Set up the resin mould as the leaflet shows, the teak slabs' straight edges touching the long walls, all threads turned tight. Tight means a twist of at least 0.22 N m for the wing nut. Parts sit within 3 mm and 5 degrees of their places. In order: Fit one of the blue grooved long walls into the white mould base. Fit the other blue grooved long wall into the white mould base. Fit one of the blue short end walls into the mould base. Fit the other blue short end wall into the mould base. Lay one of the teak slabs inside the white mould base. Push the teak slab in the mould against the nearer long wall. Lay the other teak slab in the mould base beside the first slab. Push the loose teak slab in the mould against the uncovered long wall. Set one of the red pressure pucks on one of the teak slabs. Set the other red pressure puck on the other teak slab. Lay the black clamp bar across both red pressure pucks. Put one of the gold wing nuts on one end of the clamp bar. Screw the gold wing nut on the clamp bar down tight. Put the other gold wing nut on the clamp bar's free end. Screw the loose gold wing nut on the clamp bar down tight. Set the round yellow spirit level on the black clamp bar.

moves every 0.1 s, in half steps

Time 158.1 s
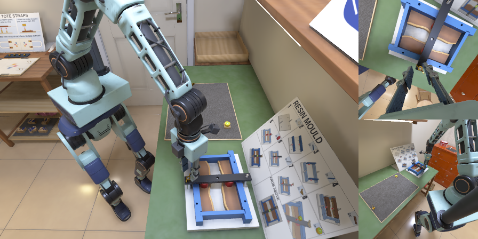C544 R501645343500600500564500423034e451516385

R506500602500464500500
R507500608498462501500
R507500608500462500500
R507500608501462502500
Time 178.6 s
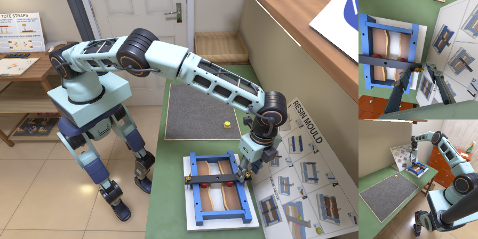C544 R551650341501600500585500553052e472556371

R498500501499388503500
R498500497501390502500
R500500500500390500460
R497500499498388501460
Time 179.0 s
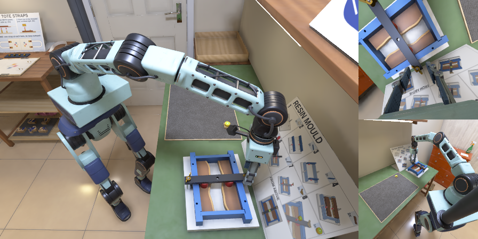C544 R551650341500600500517500598051e470557367

R497500499498398501460
R500500500501438502466
R500502500501478502500
hold
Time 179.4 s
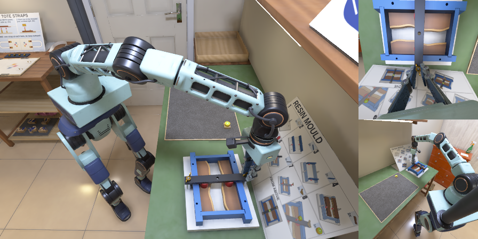C544 R551650341500600500468500595015e470559366

R500500504
hold
hold
R501500506500548500500
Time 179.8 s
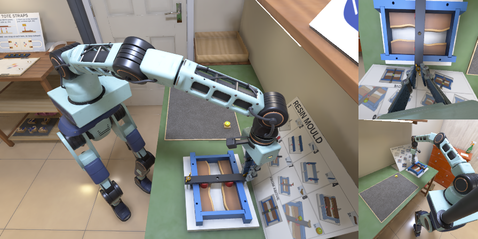C544 R551650341500600500472500596015e470559366

R501500506502594499500
R501500506501610497500
R504500507501612497500
R504500507502612499500e505498509
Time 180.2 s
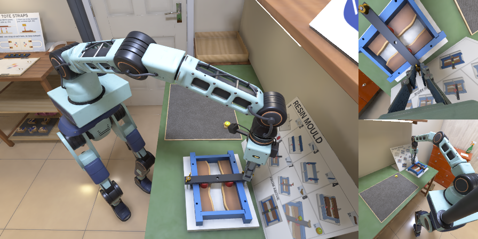C544 R551650341500600499550500587015e471556369

R504500507502614499500
R504500507501614497500
R506500506503614496500
R506500506503614496500
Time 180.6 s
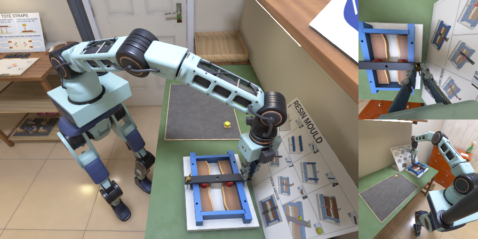C544 R551650341500600500598500521015e472556371

R507500505503614496500
R507500505501612497500
R507500505501614497500
R506500503501612497500
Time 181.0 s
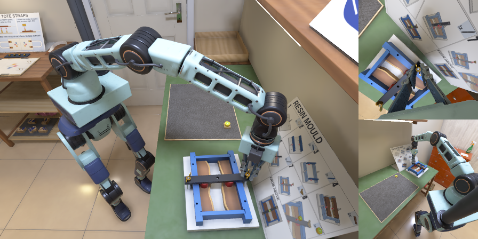C544 R551650341499600500581500442015e474556374

R506500503501610497500
R506500503501592497500
R506498503501568497537
R506498503499514498500e496496497
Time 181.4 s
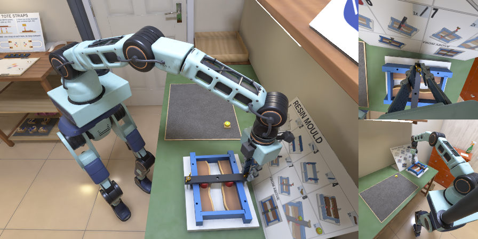C544 R552650341500600500538500407023e475556377

R503500501499462498500
R500500500500424500500
R500500500498400501500
R501500502498392501500
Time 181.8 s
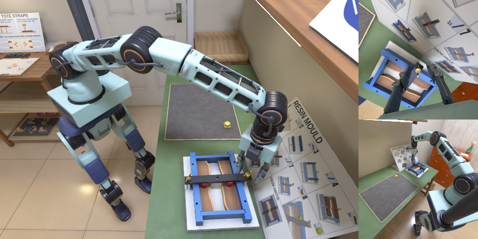C544 R552650341500600499584499446052e474555375

R498500501500390500500
R497502499501390502500
R498500501499390503500
R499500503498388501500
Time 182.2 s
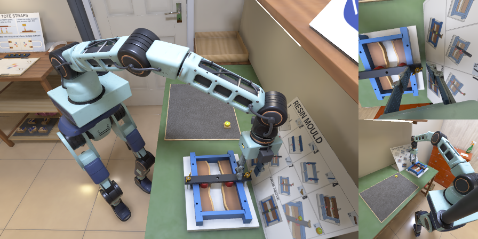C544 R552650342500600500597500525052e473556372

R498500501500390500500
R497500499501388502500
R499500498499392503500
R499500498498390501500e490508483
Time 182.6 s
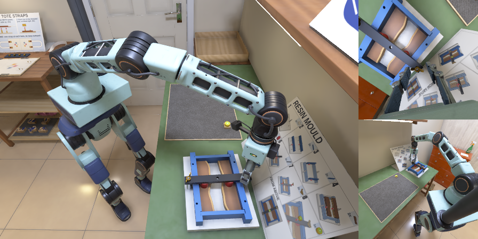C544 R551650341500600500547500589052e471557369

R498502501500390500460
R497502499500392500460
R500500500498396501460
R500500500498436501469
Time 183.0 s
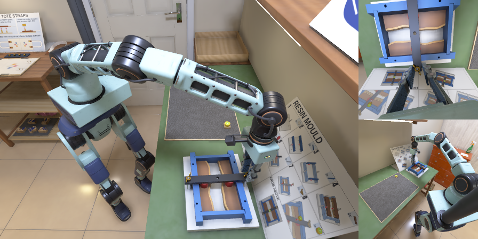C544 R551650341500600500472500596020e469558366

R500500500
R498500505501496502500
hold
hold
hold
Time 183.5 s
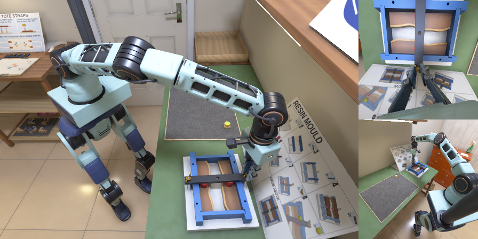C544 R551650341500600499468501595014e470558366

R498500505502548499500
R500500504502594499500
R501500506502610499500
R501500506502612499500
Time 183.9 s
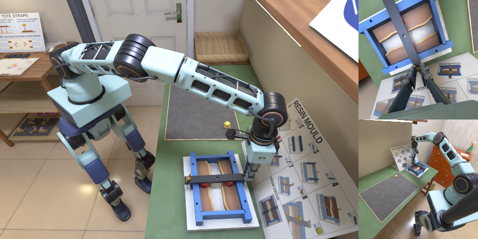C544 R551651341500600500521500598014e470557368

R502500508502614499500
R502500508502614499500e503496510
R504498507502614499500
R504498507503614496500
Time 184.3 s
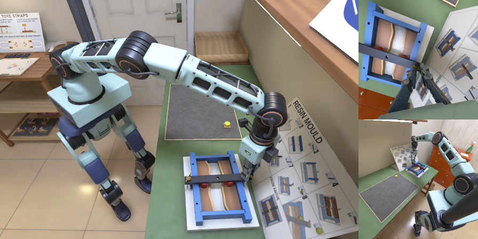C544 R551651340500600499587501550014e472557370

R506498506501612497500
R506498506501612497500
R506498506503612496500
R507498505503614496500
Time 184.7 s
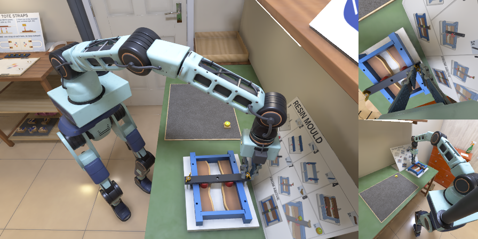C544 R551651340500600499598500480014e473556373

R507498505501612497500
R507498505501610497500
R507498505501592497500
R506498503501568497538
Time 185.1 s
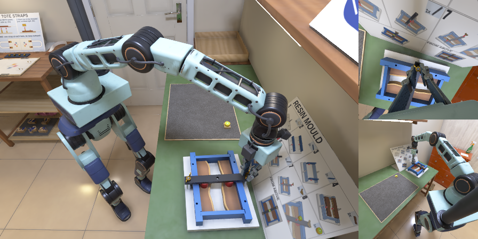C544 R551651340499600500548500412014e475556376

R507498505499514498500
R507498505499462498500
R503500501500424500500e490500485
R499500498500400500500
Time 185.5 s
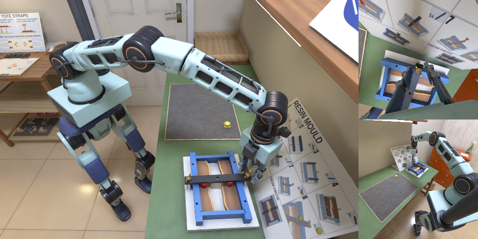C544 R552651341500600500564500423047e475556375

R500500500500392500500
R499500503498390501500
R498500501498392501500
R500500500501392502500
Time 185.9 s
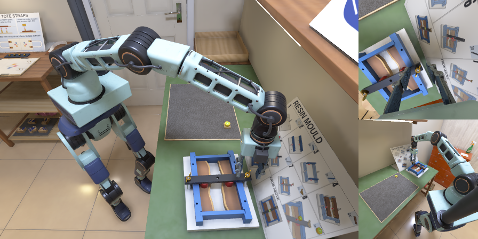C544 R552650341501600499600499494052e473555373

R498500501501390502500
R497502499498388501500
R498500501498390501500
R498500501499390503500e490510483
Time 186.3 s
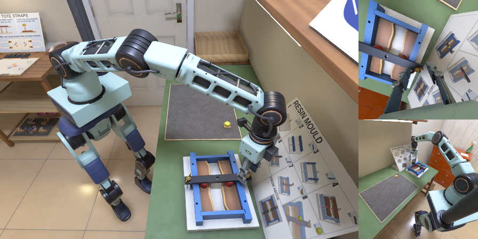C544 R551651342500600500571500570052e472556370

R499500498501392502500
R499500498500390500460
R497502499498390501460
R498500501498398501460
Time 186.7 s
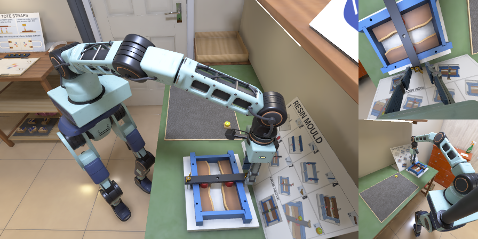C544 R551651341500600500497500600040e470557367

R499500498501434502469
hold
hold
hold
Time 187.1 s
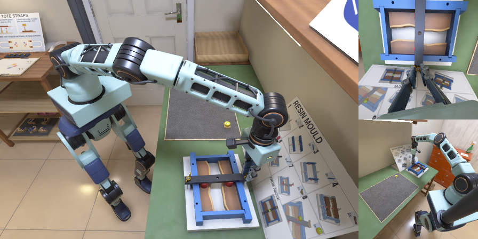C544 R551651341500600500468500595014e469559366

R500500504500500500494
hold
hold
R501500506500548500500
R501500506502594499500
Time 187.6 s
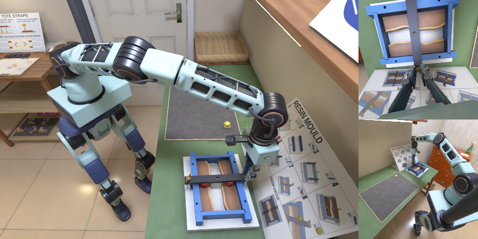C544 R551651341500600500491500600014e470558366

R501500506502610499500
R502500508501612497500
R504500507501614497500
R504500507502612499500
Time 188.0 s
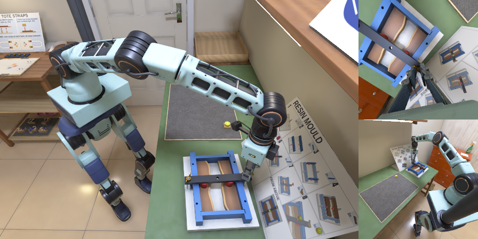C544 R551651341500600499567500574014e471556369

R504500507502612499500e506500510
R506500506503612496500
R506500506503612496500
R506498506501614497500
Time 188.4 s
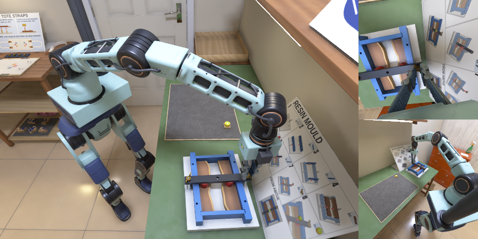C544 R551651340500600500600500501014e472556372

R507498505501614497500
R507498505501612497500
R507498505501614497500
R506498503500610496500
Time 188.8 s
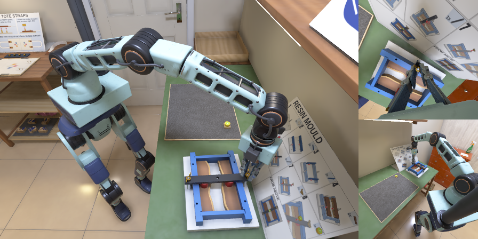C544 R551651340499600500575501434014e474556375

R506498503500592496500
R506498503500566496538
R506498503501514497500
R506498503499462498500
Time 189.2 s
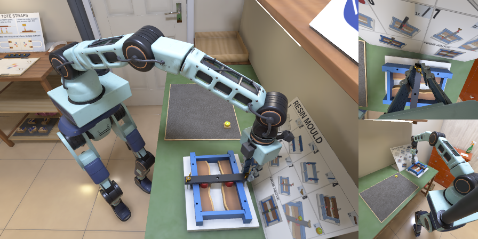C544 R552651341500600500544500410027e475555377

R502502499498424501500
R501500502498400501500e490502483
R500500500500392500500
R500498500500388500500
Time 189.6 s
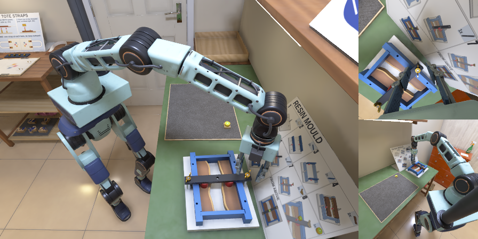C544 R552651341501600500593499464052e473556374

R498500501499388503500
R499502503499390503500
R498502501500390500500
R497500499500390500500
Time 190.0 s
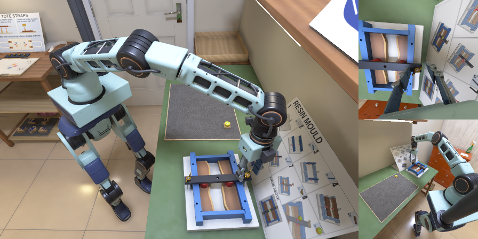C544 R551651341501600500590499544052e472556371

R498498501498392501500
R498500501499388503500
R499500498499388503500
R499500498500388500460
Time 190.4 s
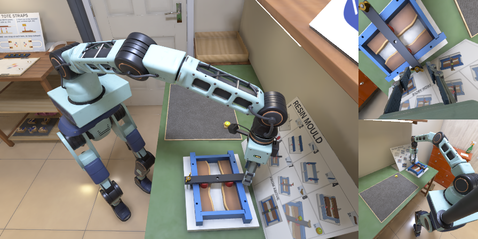C544 R551651341500600500527500596052e471557369

R497502499500390500460e492506482
R497502499498398501460
R500502500498438501500
R500498500500478500500
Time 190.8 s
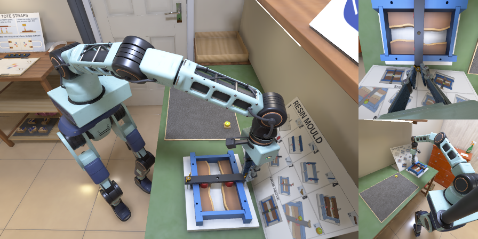C544 R551651341500600499469501595014e469558366

R500498504
hold
R500498504501510502494
R500498504500548500500
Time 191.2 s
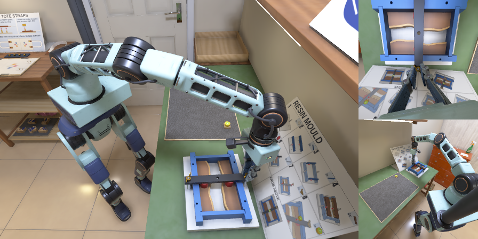C544 R551651341500600500474500597014e470559366

R501498506502588499500
R501498506502608499500
R502498508502612499500
R504498507502614499500e503496510
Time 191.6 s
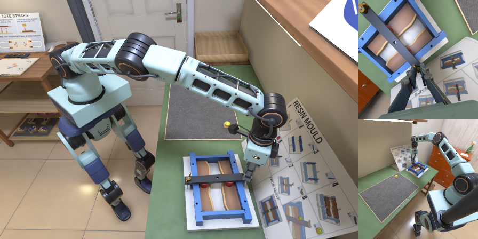C544 R551651341500600500550500586014e471557369

R504498507501612497500
R504498507501612497500
R506498506501616497500
R506498506503612496500
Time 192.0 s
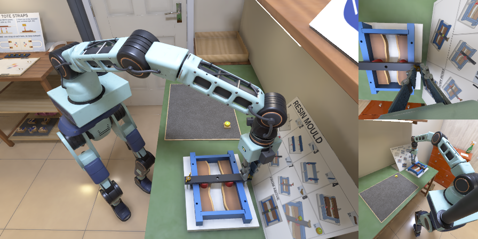C544 R551651341499600499598501522014e472556371

R506498506503612496500
R507498505501614497500
R507498505501612497500
R507498505501612497500
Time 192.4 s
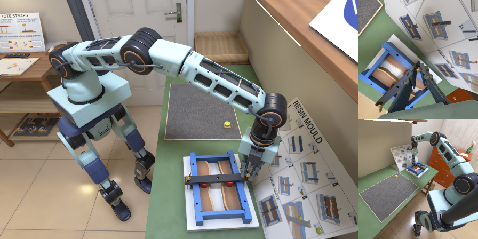C544 R551651340499600500582500442014e474556374

R506498503501610497500
R506496503500594496500
R506496503500568496538e499492503
R506496503501514497500
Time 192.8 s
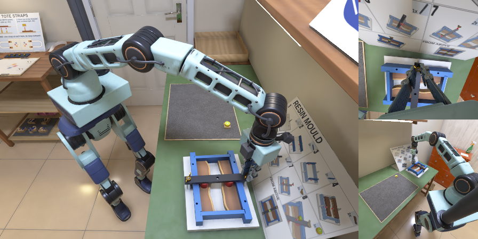C544 R551651341500600500538500407018e475555376

R506498503499462498500
R500500500498424501500
R500500500498400501500
R500500500500392500500
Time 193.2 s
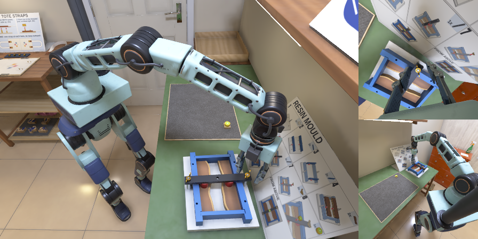C544 R552651341500600500584499446052e474556375

R501500502500390500500
R498500501499390503500
R498502501499388503500
R498502501500390500500
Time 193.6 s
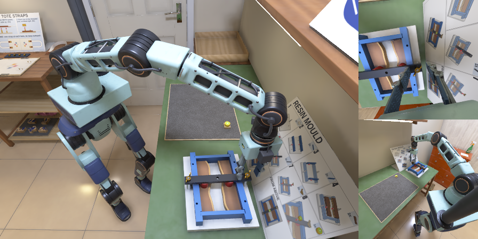C544 R552651342500600500597500526052e473556372

R498500501500390500500
R497500499498392501500e492504482
R498500501499390503500
R497500499499390503500
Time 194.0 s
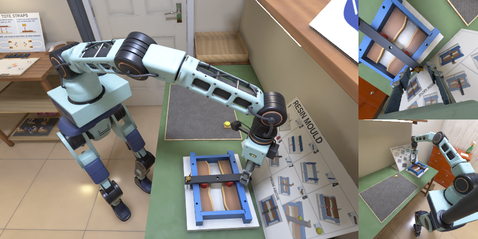C544 R551651341500600500546500589052e471557369

R500500500500390500460
R499502498500390500460
R499500498498396501460
R500500500498436501468
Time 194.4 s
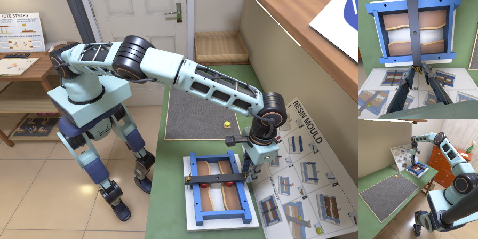C544 R551651341500600500472500596021e470558366

R500500500500478500500
hold
hold
hold
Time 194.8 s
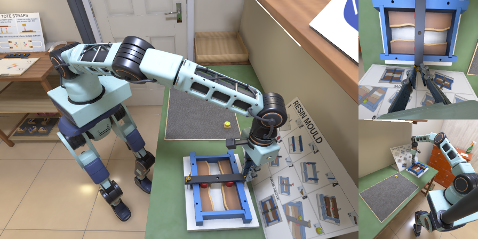C544 R551651341501600500468500595014e469558366

R500500504501502502494
hold
hold
R500500504502546499500
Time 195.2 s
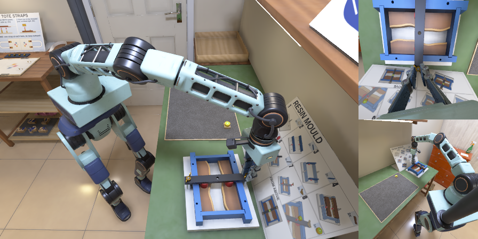C544 R551651341500600500472500596014e470559366

R501500506502592499500
R501500506502612499500e502494508
R501500506502614499500
R502498508502612499500
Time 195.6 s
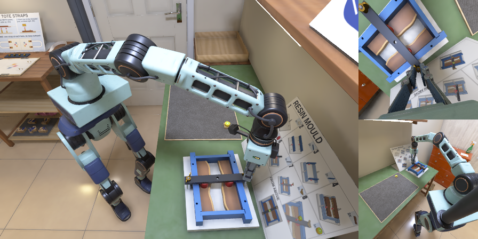C544 R551651340500600500549500587014e471558368

R504498507501614497500
R504498507501616497500
R504498507501614497500
R506498506503614496500
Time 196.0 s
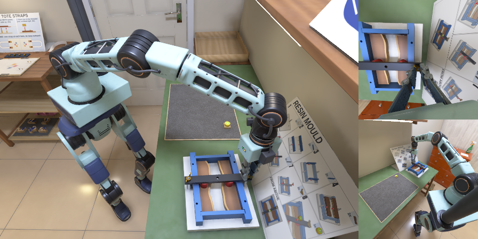C544 R551651340500600499598501522014e472556371

R506498506503612496500
R506498506501614497500
R507498505501614497500e506498510
R507498505501614497500
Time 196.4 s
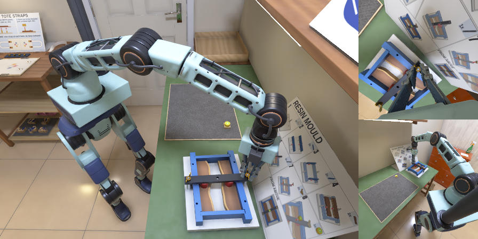C544 R551651340499600500582501442014e474556374

R507498505500610496500
R507498505500594496500
R506498503501568497538
R506498503501514497500
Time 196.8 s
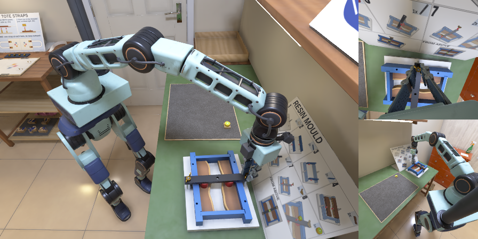C544 R552651341500600500537500407020e475556376

R504498503499462498500
R501500502500424500500
R502500499500400500500
R500500500500392500500
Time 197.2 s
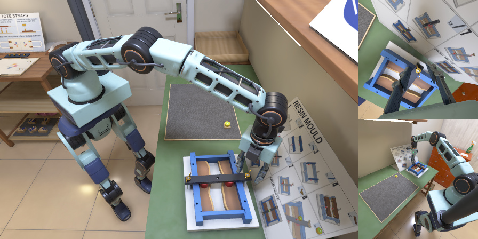C544 R552651341500600500584500445052e474556375

R497500499498390501500
R501500502498388501500
R501502502498390501500e489506481
R498502501501390502500
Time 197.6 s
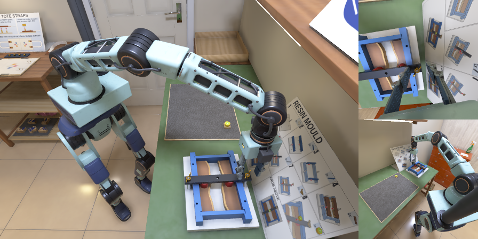C544 R552651342501600500597500525052e472556372

R496502497499390503500
R497500499498390501500
R498500501500390500500
R500500500501392502500
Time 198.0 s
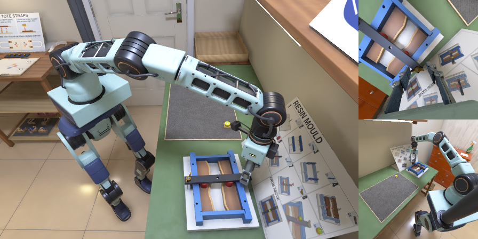C544 R551651341500600500547500589052e471557369

R499502498499390503460
R497502499498390501460
R497500499500396500460
R500498500500436500465
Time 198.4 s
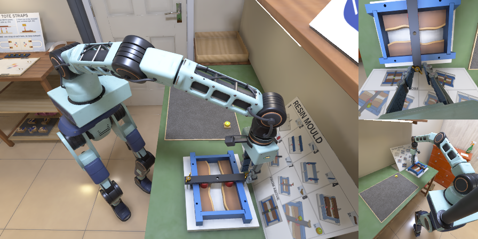C544 R551651341501600500472500596025e469558366

hold
hold
hold
hold
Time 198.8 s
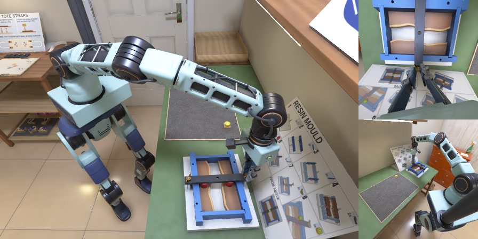C544 R551651341501600500468501595014e469558366

R500500504501500502494
hold
hold
R500500504502548499500
